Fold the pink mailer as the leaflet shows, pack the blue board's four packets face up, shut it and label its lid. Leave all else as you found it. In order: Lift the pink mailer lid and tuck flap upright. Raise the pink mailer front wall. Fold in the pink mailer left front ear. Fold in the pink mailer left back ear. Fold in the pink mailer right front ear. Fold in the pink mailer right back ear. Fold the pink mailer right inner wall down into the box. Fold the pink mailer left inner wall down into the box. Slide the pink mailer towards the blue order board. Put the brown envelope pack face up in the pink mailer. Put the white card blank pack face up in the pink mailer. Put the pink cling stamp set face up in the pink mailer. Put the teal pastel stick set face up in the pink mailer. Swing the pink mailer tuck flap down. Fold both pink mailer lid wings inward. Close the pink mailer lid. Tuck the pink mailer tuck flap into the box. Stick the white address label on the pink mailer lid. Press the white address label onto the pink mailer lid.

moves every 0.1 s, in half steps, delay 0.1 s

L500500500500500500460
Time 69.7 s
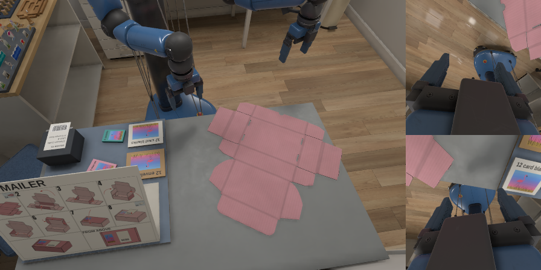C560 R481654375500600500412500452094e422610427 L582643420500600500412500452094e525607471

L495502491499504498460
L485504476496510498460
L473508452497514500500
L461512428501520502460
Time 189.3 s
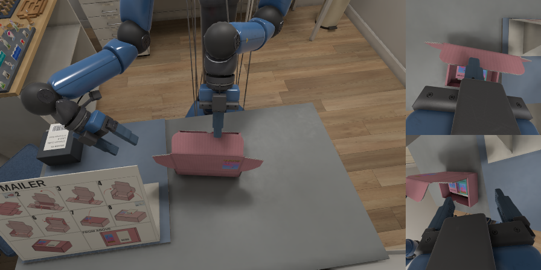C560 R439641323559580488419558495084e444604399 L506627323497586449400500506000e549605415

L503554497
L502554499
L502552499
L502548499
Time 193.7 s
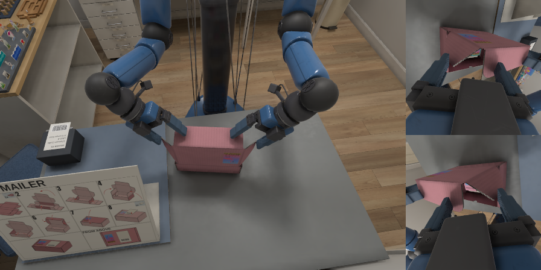C560 R474641332557582492418557505094e459613411 L526641328442581497419442503094e569605408

R532502504509514495500 L467502507510486502500
R534500500510514497500 L466500502510486502500
R534500498510514497500 L466500500510486502500
R530500493510512497500 L469500497510486502500
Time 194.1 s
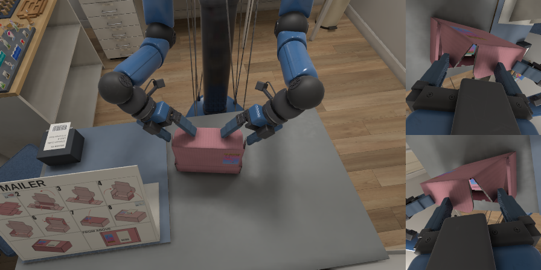C560 R481642332558581491421558518094e461613414 L519641330441581497419441491094e566606410

R519500492507510496500 L479500494508488501500
R490498491504508499500 L509498490506492501500
R457498489504506499500 L541498487504496502500
R440498477504508499500 L558498473506494501500
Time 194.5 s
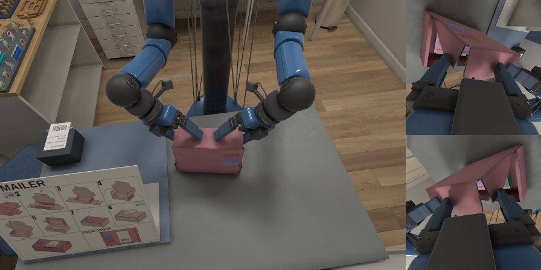C560 R484642331558581492423558528094e462613412 L516641329441581497421442480094e565605408

R435498463506510498500 L562498456507490499500
R446500454512514498500 L550500448511484501500
R461502457514518498500 L534502453514482501500
R481502474507514499500 L517500473508488501500
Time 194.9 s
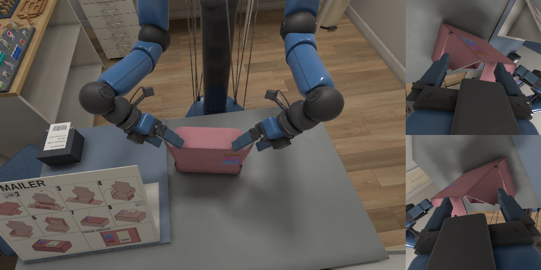C560 R471641324559580492427557537094e457610404 L529641320441581498423443470094e569601401

L505498493
L500498503
hold
hold
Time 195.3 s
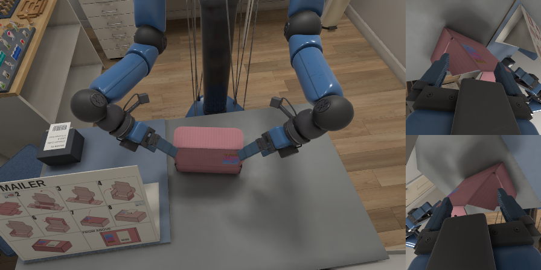C560 R468642320559580491430556543094e455608401 L531641317441581498425444464094e570599398

R499500498
hold
R499500498
hold
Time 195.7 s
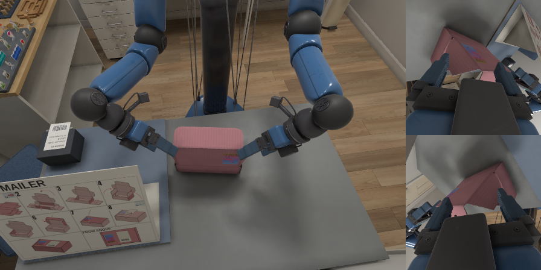C560 R468642320559580491430556543094e455608402 L531641317441581498425444464094e570599398

hold
R501504502506514501490 L500502503502484499490
R506510501507530505486 L497508503505468496486
R513516497498530520500 L492518499499468480500
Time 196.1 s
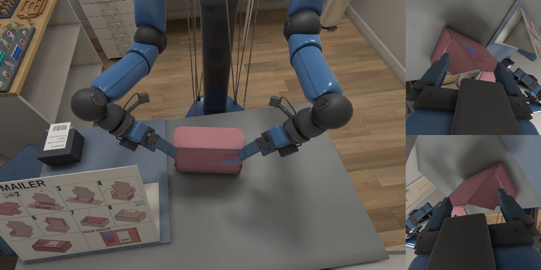C560 R468642320558581490432555547094e456609402 L531642317441581495427444460094e570600399

R518518493491524533500 L483520496488476466500
R523510502486510527500 L477510504484490474500
R526500512486496511500 L473500515485504489500
R528498515490490503500 L473498517489508496500
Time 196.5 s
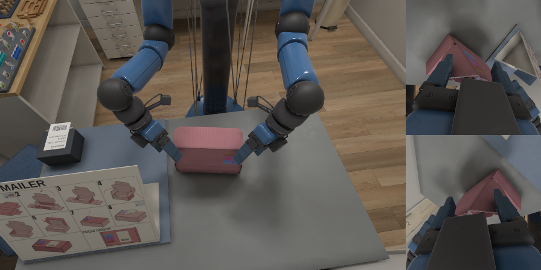C560 R472645320540589477431546556080e461612410 L527645317458589481426454451080e565604406

R530500514494492502500 L471502519494508499500
R527504514 L476504518
R524506516500500497500 L478506518501500502500
R520510525497492500500 L481508524496508498500
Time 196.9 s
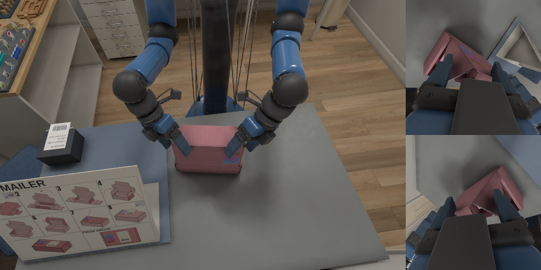C560 R478645323539589474427547551080e464614415 L521645321459588478423453457080e564606411

R520512533491480505500 L483512532489520496500
R515518540489476506500 L486518540489524496500
R510524544491478505500 L492524543491522495500
R508530540491482505500 L498530541492518496500
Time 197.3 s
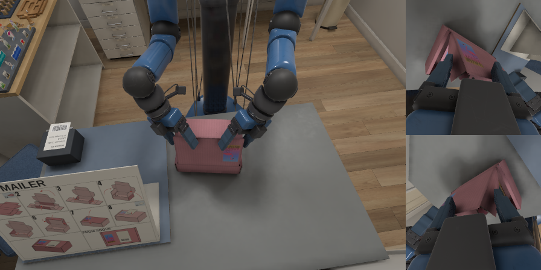C560 R482648330539588474421547539080e465616422 L518648328459588478417454469080e563609417

R504536539493484504500 L501534538493516498500
R500540534495486504500 L502538534496512498500
R497540528497490503500 L505540527496510498500
R497538521497492503500 L504536520496508498500
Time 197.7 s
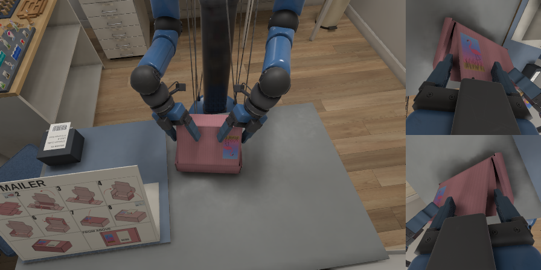C560 R483655338540588474415546526081e466617432 L518655336458588478413454482080e565613425

R497532515497494503500 L504532515496506498500
R498524510498496501500 L503524510499506498500
R498518507500496500500 L504514507500504500500
L511496504
